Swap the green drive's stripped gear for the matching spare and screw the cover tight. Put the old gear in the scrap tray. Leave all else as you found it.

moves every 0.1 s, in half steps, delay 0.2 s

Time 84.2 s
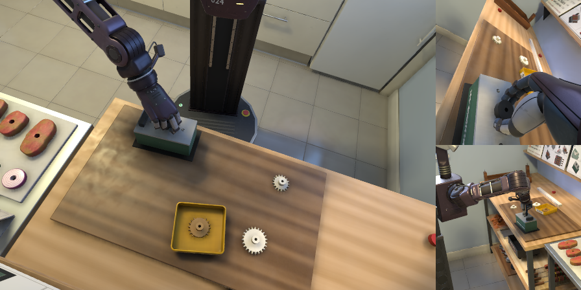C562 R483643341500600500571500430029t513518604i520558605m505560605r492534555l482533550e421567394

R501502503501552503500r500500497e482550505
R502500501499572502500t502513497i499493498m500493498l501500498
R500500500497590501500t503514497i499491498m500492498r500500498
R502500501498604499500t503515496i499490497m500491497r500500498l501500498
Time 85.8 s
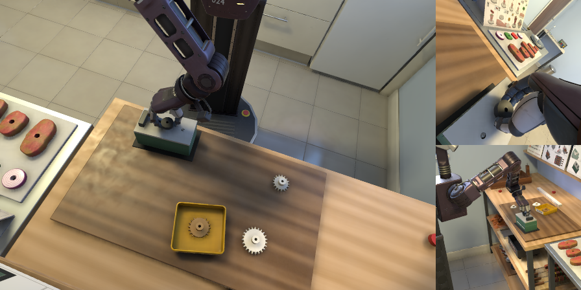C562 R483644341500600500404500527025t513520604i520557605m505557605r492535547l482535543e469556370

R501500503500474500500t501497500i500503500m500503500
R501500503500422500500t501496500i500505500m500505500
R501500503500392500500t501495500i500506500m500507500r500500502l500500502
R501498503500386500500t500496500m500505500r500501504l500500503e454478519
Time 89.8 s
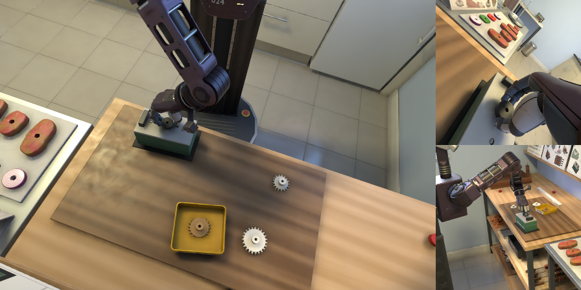C562 R482644341500600500406500534026t512519605i520557605m505558605r492534548l481534543e471557369

R503500503502390501500t500494500r500499502l500500502e469472517
R501498503502384501500t499497500r500499505l501499503e446482518
R502498501501384498500e424494522
R504500501501388498500l501498503e411504524
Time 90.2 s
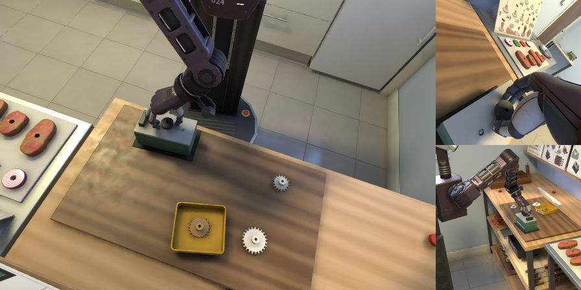C562 R482644341499600501406499467038t513513604i520564605m505564605r492533550l481534545e466552373

R503500503501386498500r500500502e381530531
R503498503499386497500l500500501e356558542
R502498501499388497500l500500501e348582556
R500498500498388499500r500500501e363590568
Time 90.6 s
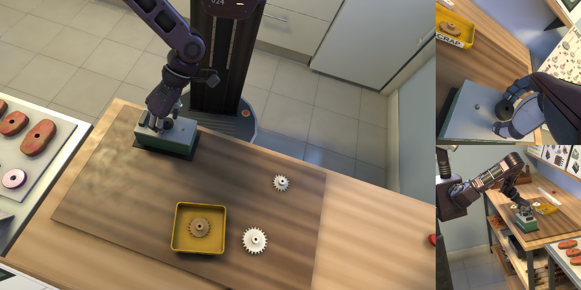C562 R483644342500600501466501406039t513514604i520564605m505564605r492533554l482532548e443557379

R500500500498388499500l500500501e387586573
R500500500500394500500t500505500i500495500m500495500r500501501l500501502e421562563
R501500498500406500500
R501500498501418498500t500505500i500495500m500495500
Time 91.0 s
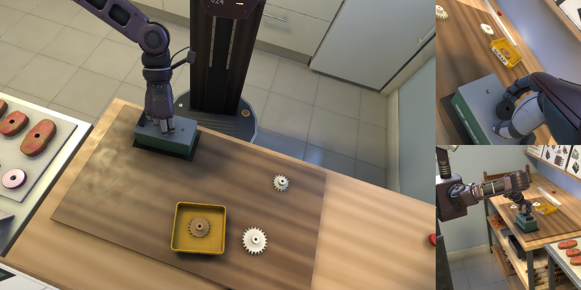C562 R483644342499600501531501405037t513514604i520563605m505564605r492533555l482532549e421572392

R503498499501432498500t500504500i500495500m500500499e512460502
R501496498499458497500t500504500i500495500m500501500
Rt500504500i500495500
Rt499503499i499499499m500499500
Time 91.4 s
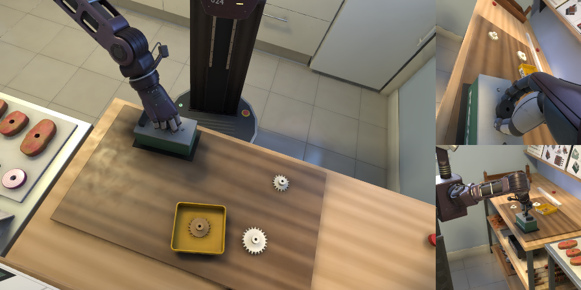C562 R483644341500600501570501429028t513519605i521557605m505561605r492534555l482533550e421567394

Rt499510498i499495499m500495499r500500499l500500498
Rt500516495i498492497m500492497r500500497
R502500501499514502500t500517495i498490497m500492497l501500498
R504502501499542502500t500518495i498489497m500492498l501501498e484540505
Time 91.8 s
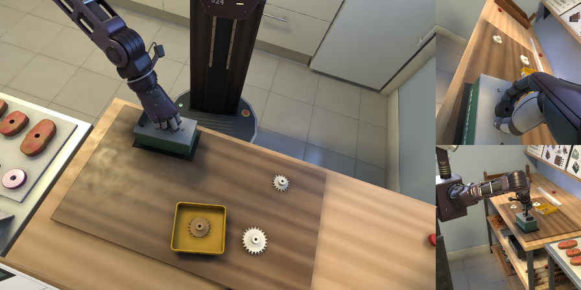C562 R483644341500600500571500430025t514521604i520557605m505559605r492534554l482533549e421567394

R502500501499564502500r500500498e480558504
R498500499500584500500t501514496i499492498m499494498r500500498l500500498
R499500497500598500500t502516496i499491498m499492498r500500498l500500498
R501500498497608501500t502517495i499490497r500500498e544506447
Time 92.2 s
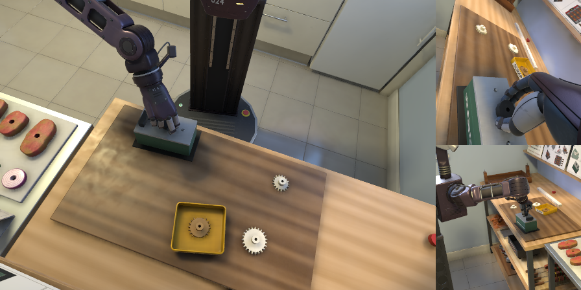C562 R483644342500600501540501408024t512522604i520557605m506559605r492534552l483534547e419576394

R500500500497614501500r500500498l500500498e568476431
R500500500499612502500r500500498e597442426
R500500500500612500500t501514496i498492498m500494498l500500498e621420431
R499500502499612502500t501512497i498493498m500495498r499501498e624422445
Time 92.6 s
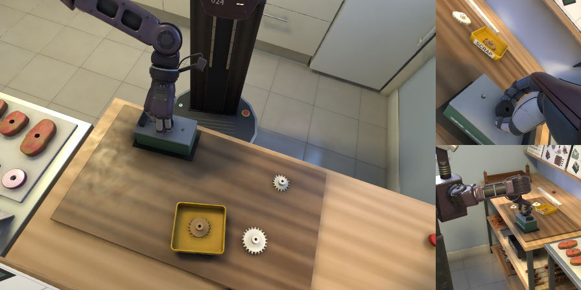C562 R483644341500600500466501406024t513521604i521556605m505558605r492534549l482534545e431572381

R497500501499614502500l500501499e627434458
R499500504501614503500e625444470
R499500504499614502500t501515496r500501499e607462480
R499500504500614500500t501517495i498492498m500494498e585484485
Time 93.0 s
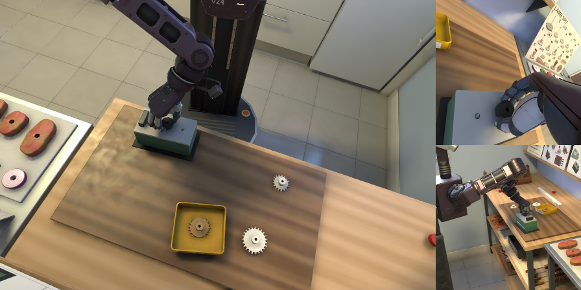C562 R483644341499600500406500465024t513521604i520556605m505558604r491535547l482535543e456558372

R499500504500612500500t501518495i498491498r500501500e561502488
R501500504500590500500t500509498i499495499m500497499e541508490
R501500504500554500500t501500500i501500500m500501500r500499500
R501500504501498498500t500498500i500502500m500502500r500499500e508492502
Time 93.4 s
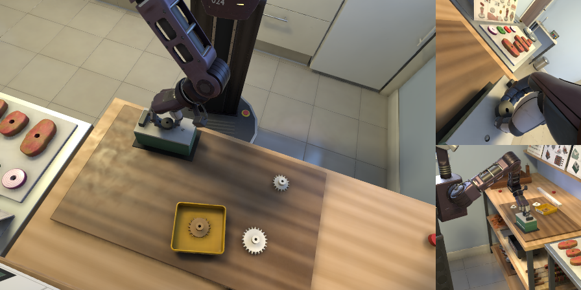C562 R483644341499600500405499532025t513520604i520556605m505558605r492536547l482535543e470557370

R501500503501440498500t500496500i500505500m500504500
R501500503500402500500t500495500i500508500m500506500r500500501l500500501
R503500503500388500500t499495500i500507500m500504501r500501504l500499503e460476519
R503500503501384498500t499497500r500499505e433490519
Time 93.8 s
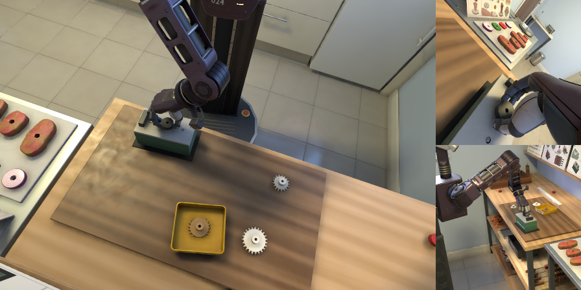C562 R482644341499600500400499501033t513516605i521561605m505562605r492535547l482535543e470553371

R502500501501386498500t499499500i499501500m500501500r500499503l501499504e420498521
R502498501500388500500r500500502l501499503e404510526
R504498501500388500500t500501500r500500502l500499503e372540533
R504498501501386498500e353568546
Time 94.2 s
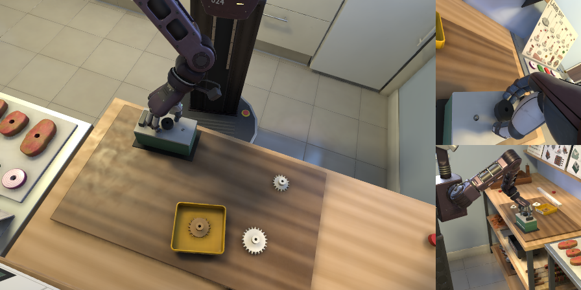C562 R483644341500600501429500430039t513513605i520565605m505564605r492534552l482533548e456552375

R502500501501388498500r500500502e351584560
R500500500498388499500r500500502l500500501e368586571
R500500500498388499500e393582573
R500498500498394499500t500505500i500495500m500496500e428554561
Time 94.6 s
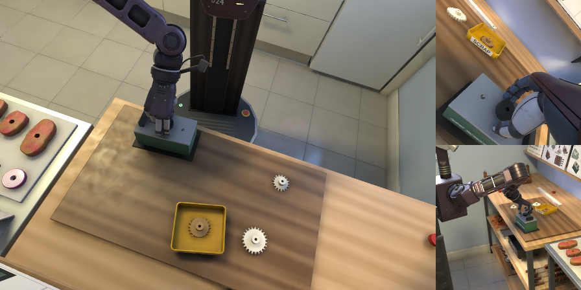C562 R483644342500600501499501400038t513514605i520564605m505565605r492534554l482533549e428567386

R500498500501412498500
R502500501501424498500t500505500i500495500m500496500e500468513
R503498499501438498500t500504500i500495500m500496500
R501498496498464499500t500504500i500495500m500501500
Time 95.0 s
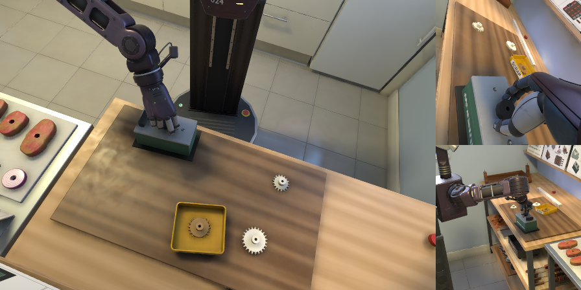C562 R483644342499600501560501420030t513518605i520560605m505561605r492534555l482533550e420570394

R501498498t500500499i500499500m500501500
Rt500507498i500498499m500498499
Rt500514496i499494498m500494498r500500497l501500498
R502500501500502500500t501518495i499491497m500491497
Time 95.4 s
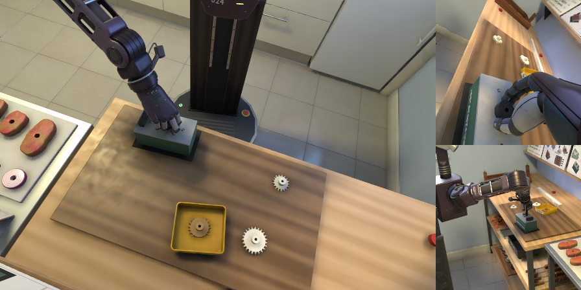C562 R483644341500600500571500430028t513519604i520559606m505561605r492534555l482533550e421567393

R503500503500522500500m500493498e487522506
R503500503500550500500i499491498r500500498l501500498e479552508
R502498501500570500500r500500498
R500498500500588500500t504516496r500500498l501500498
